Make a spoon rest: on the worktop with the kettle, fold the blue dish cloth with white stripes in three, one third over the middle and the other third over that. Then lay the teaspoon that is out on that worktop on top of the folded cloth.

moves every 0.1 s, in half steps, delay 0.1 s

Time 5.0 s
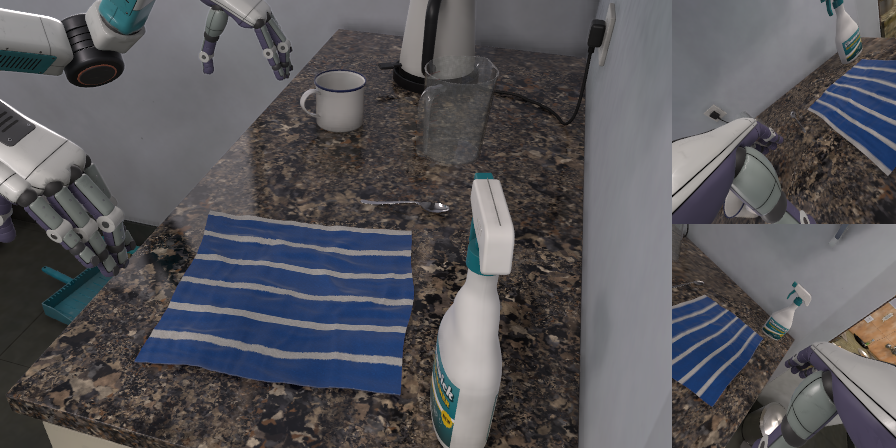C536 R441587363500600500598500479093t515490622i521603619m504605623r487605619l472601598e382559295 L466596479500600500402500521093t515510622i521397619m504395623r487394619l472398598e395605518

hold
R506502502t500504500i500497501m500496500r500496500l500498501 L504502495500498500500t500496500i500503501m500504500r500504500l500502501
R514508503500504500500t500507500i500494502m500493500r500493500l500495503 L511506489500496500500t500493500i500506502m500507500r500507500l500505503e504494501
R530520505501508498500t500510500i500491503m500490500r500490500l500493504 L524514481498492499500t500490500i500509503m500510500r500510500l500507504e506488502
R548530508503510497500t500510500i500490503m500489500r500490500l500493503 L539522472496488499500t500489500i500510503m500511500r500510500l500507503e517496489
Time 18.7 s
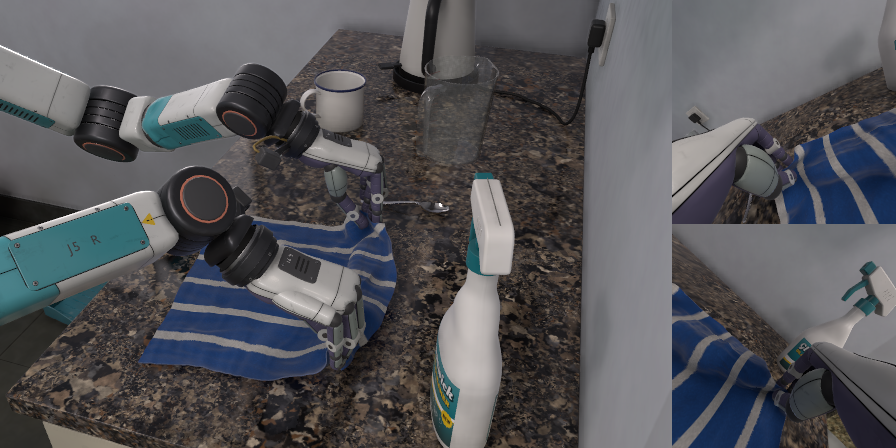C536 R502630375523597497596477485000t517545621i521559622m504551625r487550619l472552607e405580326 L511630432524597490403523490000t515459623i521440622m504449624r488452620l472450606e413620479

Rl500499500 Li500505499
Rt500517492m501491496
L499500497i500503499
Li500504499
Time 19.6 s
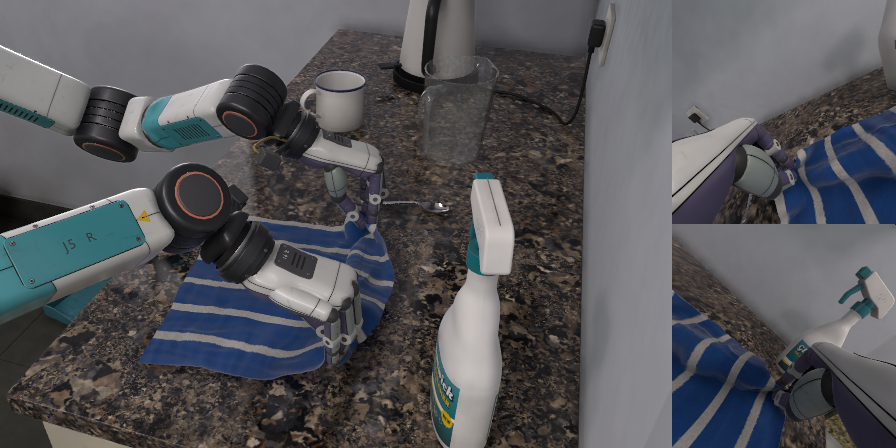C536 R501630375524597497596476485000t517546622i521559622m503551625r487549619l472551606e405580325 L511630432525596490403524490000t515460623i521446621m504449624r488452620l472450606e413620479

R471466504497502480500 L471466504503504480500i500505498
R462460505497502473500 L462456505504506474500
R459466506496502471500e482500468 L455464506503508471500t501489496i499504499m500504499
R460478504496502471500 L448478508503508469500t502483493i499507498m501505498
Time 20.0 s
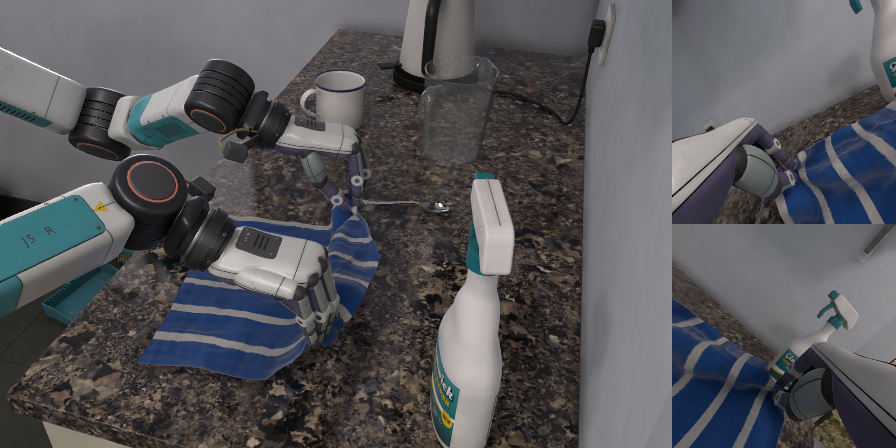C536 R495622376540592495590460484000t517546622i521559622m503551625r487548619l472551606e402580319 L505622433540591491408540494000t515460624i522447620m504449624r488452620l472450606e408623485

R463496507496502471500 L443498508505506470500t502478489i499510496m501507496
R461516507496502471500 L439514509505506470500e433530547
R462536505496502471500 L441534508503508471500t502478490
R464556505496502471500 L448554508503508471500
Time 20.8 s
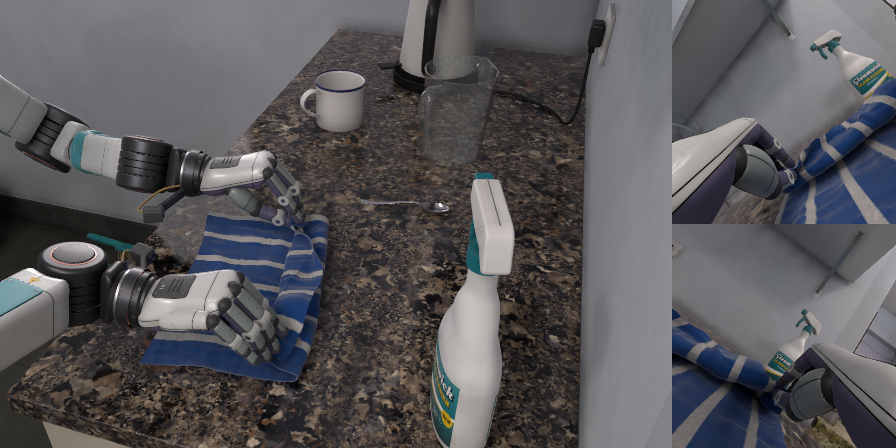C536 R482633378572569490567428485000t517546622i521559622m503551625r487548619l472551606e395596315 L486633436571569490431572504000t516459623i522446621m504449623r488452620l472450606e379637499

R497502503 L497502501
hold
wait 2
Rt500516492i499493498m501492496r500501500
R500500500t499503497i499501500m500503499r499510502l498508502
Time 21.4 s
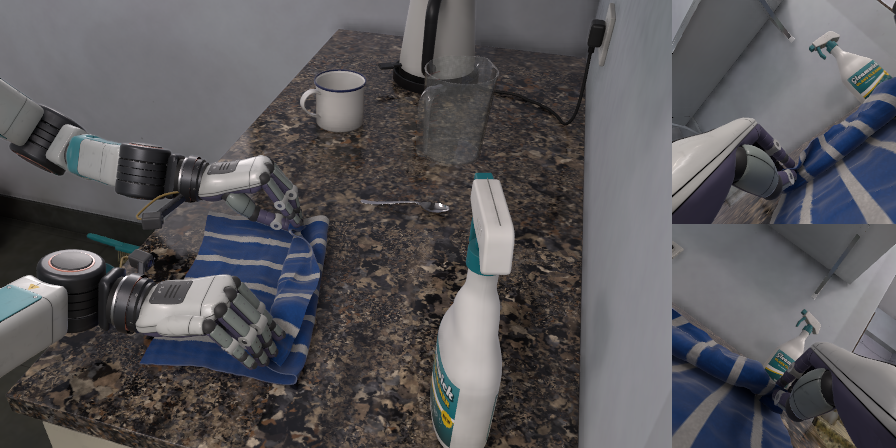C536 R481634378573568490567427485000t517546622i521559622m503551625r487548619l472551606e394597315 L485634436572568490432573505000t516459623i522446621m504449623r488452620l472450606e376638499

Rt498480501i500516501m500522500r498524502l497522502
R500498500499500502500t498466501i500524501m500533499r500531501l499531499
Rt498466502i500521500m501528499r500525498l501523498
Rt499480499m501515498r502514498
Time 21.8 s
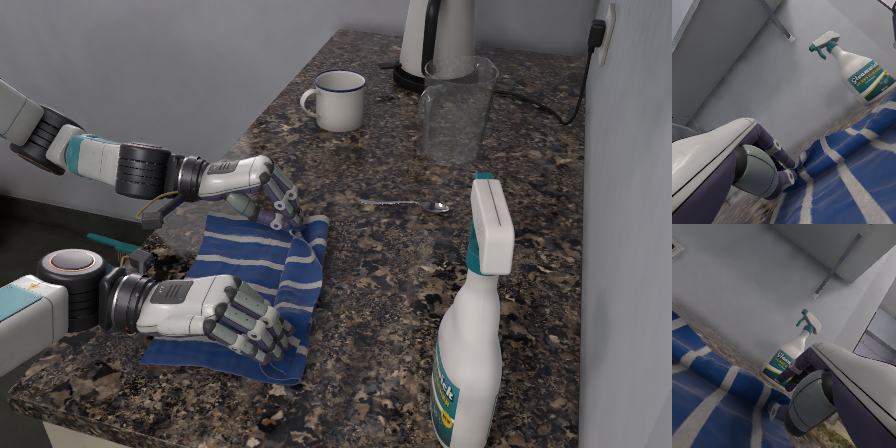C536 R481634378572569490567427485040t516523623i521578624m503576624r486576621l470577607e394597315 L485634436572568490432573505000t516459623i522446621m504449623r488452620l472450606e376638499

R498500499r501506499l502506498
R498500499501500503500
R498500499502500507500t500496500
R497496501501500513500t500495500
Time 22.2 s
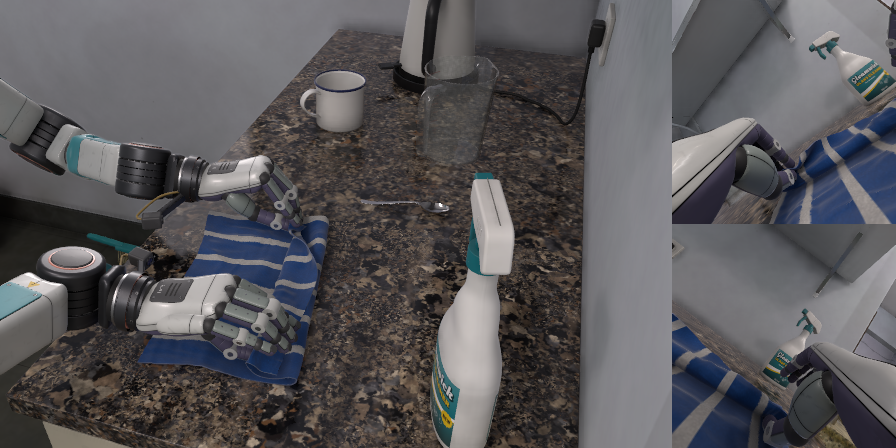C536 R481634378571570490568428485057t515513621i521585623m504585623r487585620l472586605e394597315 L485634436572568490432573505000t516459623i522446621m504449623r488452620l472450606e376638499

R496494500501500520500
R496490500503500525500t500496501
R496486500504498529500e507466492
R497484501505498532500t500501500e510460495
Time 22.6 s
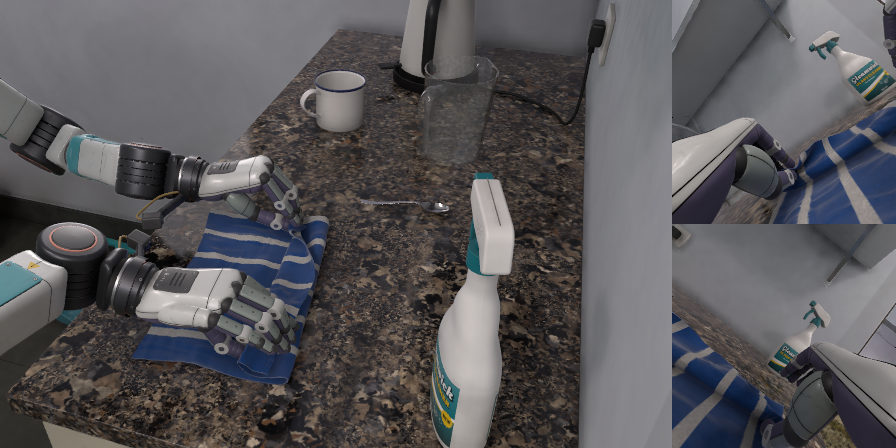C536 R480633378559580492579441484062t515508622i521585623m504585623r487585620l472586605e395594314 L485634436572568490432573505000t516459623i522446621m504449623r488452620l472450606e376638499

R499482502504498534500e511460500
R500478504504498534500t500502500e513458505
R503474508504498534500
R505472508504498534500
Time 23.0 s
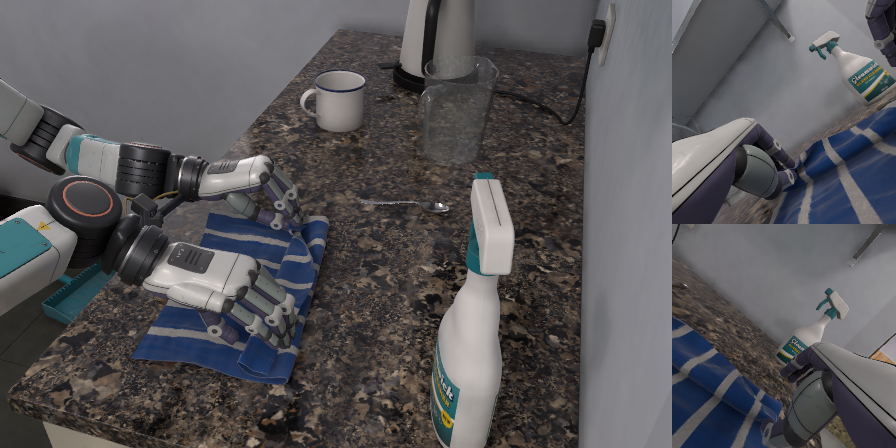C536 R479630379537593495591462484061t515509622i521585623m504585623r487585620l472586605e397585313 L485634436572568490432573505000t516459623i522446621m504449623r488452620l472450606e376638499

R511470511504498534500
R513472516504498534500
R519478522504500534500
R530488528504500534500 L500500500
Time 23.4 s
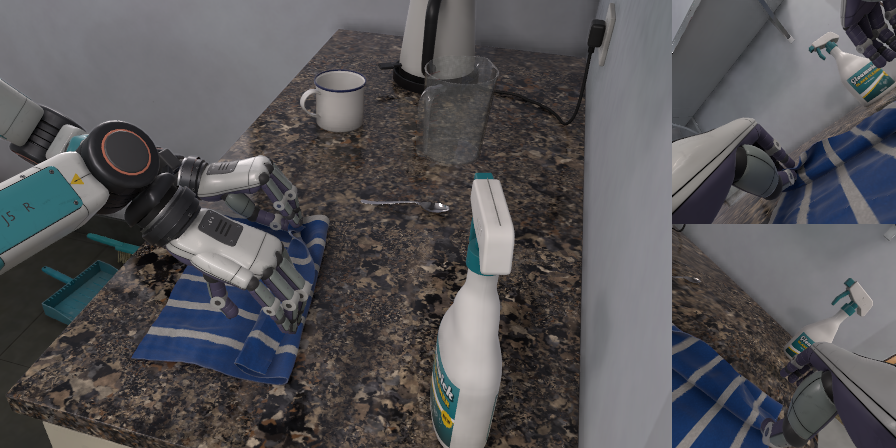C536 R481624382513599499598487484060t515510622i521585623m504585623r487585620l472586605e401578318 L485634435572568490432573505000t516459623i522446621m504449623r488452620l472450606e377638499

R539496538504498534500 L501500503
R541500543504498534500 L499500502
R537502542504498529500
R530504533504498523500
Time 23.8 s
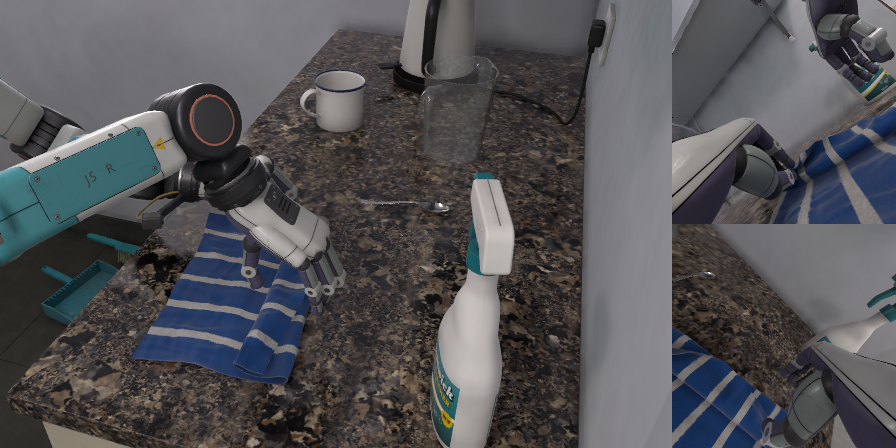C536 R489624392484599502598516486060t515510622i521585623m504585623r487585620l472586605e410574339 L485634436572569490432573504000t516459623i522446621m504449623r488452620l472450606e376638499

R524502522502500516500
R517500513500500511500 L499498497
R508500507500500506500
hold
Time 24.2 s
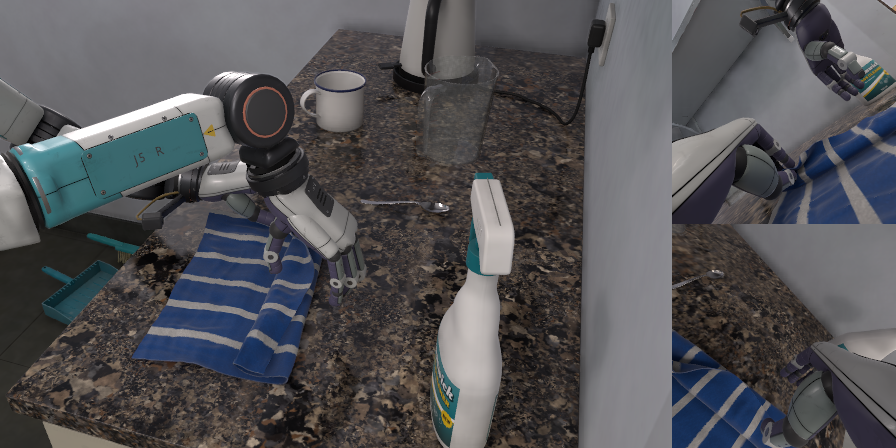C536 R493624395475597503596526486060t515510622i521585623m504585623r487585620l472586605e412574350 L485634436572568490432573504000t516459623i522446621m504449623r488452620l472450606e376638499

hold
hold
R500500506501496498500t500502500i500498500m500498500r500499500l500504499
R501500515500490500500t500505500i500495500m500495500r500496500l500501500
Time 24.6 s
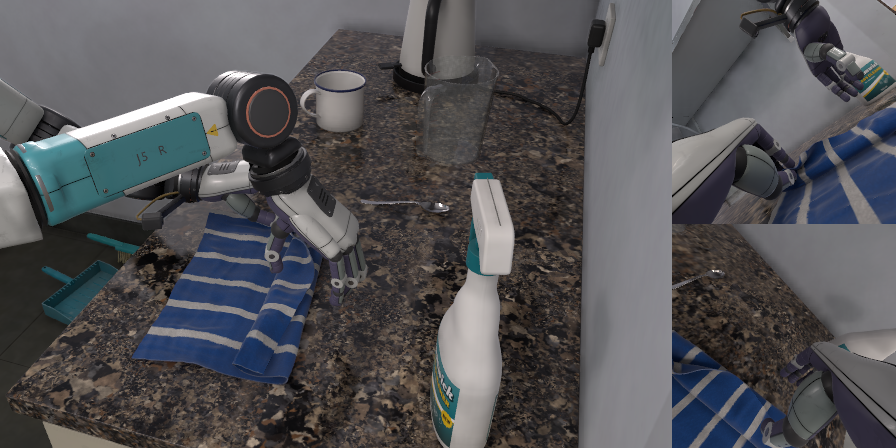C536 R493624396474597503596526486060t515510622i521585623m504585623r487585620l472586605e412574351 L485634436572568490432573505000t516459623i522446621m504449623r488452620l472450606e376638499

R501502524500482500500t500508500i500495500m500495500r500493500l500497501
R501504532500478500500t500503500i500495500m500495500r500496500l500493502
R500506539500474500500t500501500i500495500m500495500r500495499l500491502
R501506541500472500500i500496500m500495500r500496499l500493502
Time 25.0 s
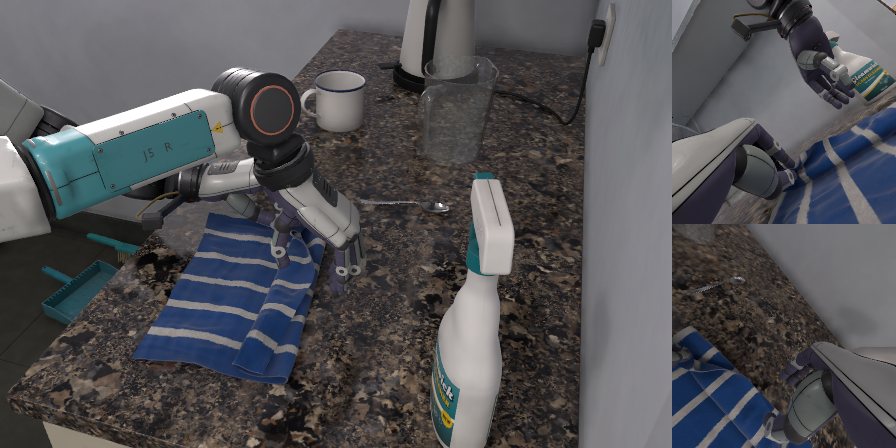C536 R493625401474597500597526500048t515516622i521579623m504579623r487580620l472583606e412574355 L485634436572568490432573505000t516459623i522446621m504449623r488452620l472450606e376638499

R503506544500470500500t500501500l500498500
R503506544501470498500t500503500l500498500
R499510542501470498500t500504500
R498512540500472500500t500501499i500499500
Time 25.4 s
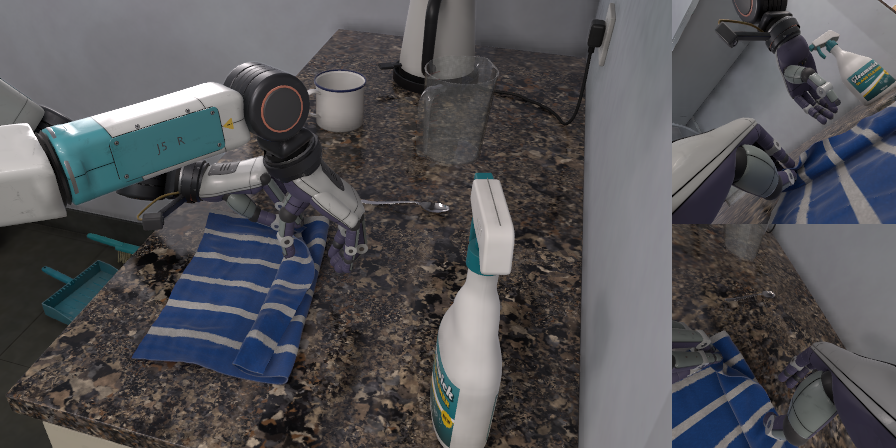C536 R493627412475597493593526525043t515518622i521576623m504575623r487576619l472578607e412575366 L485634436572568490432573504000t516459623i522446621m504449623r488452620l472450606e376638499

R499518532500476500500t500507499i500495500m500498500
R498526521500480500500t500501500i500499500m501500500l501498501 L503500499
R495530509500486500500i500501500m500501500
R490528503501492498500m500501500l500499500 L498498499
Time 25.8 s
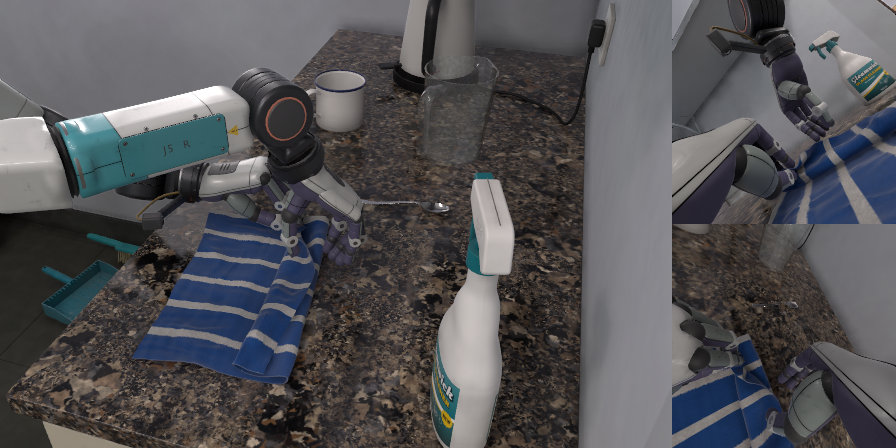C536 R493632416476597490589526538038t515521622i521573623m504574623r487576619l473576607e411577373 L485634436572569490432573505000t516459623i522446621m504449623r488452620l472450606e376638499

R480518497501496498500l500501500e506514446
R466508489
R451500483501500498500 L497498501
R444500479l500501500
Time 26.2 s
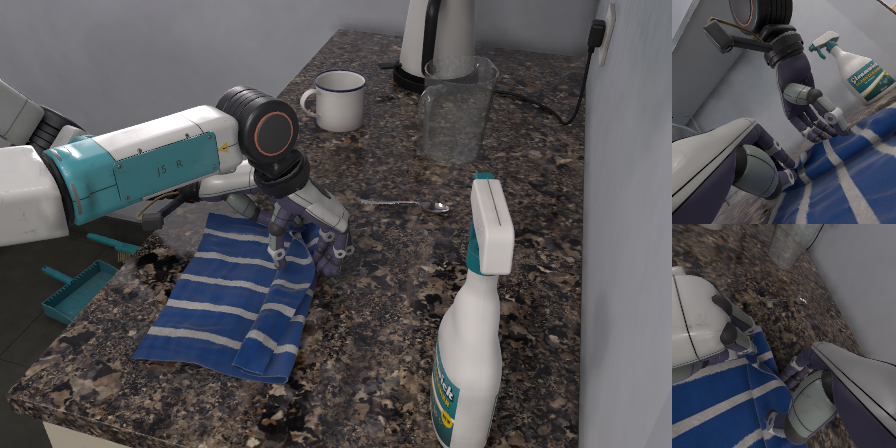C536 R488635415477597489588525540040t515520622i521575623m504575623r487576619l473577607e412580363 L485634436572568490432573505000t516459623i522446621m504449623r488452620l472450606e376638499

R450502468503502499500
R458500458503504497500
R468500449501506496500
R474500445501510496500e483500432
